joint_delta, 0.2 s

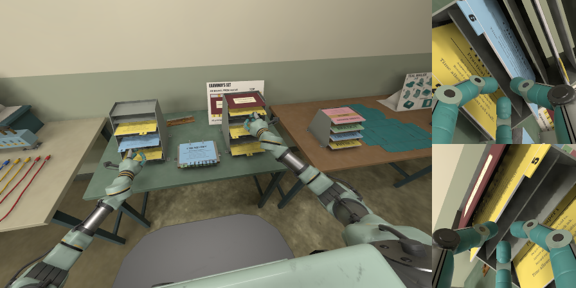R joints 31 38 -36 95 2 -44 -111, 697 -301 236, 98 0 -21, -21 0 -98, 18, tips 0 -17 146, 14 9 147, -15 8 147. L joints 16 37 -32 91 -24 -31 -97, 639 318 133, 98 0 -21, 21 1 98, 18, tips 0 17 147, 15 -9 146, -15 -9 147. Torso joints 484. Base. Head -9 47. Camera 104 -13 719, 67 -11 -73, -16 -99 0

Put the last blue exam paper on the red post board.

R500500500499500500500499t500500500i500500500m500500500 L541484486445497525494501t500500500i500500500m499499499 B500500500
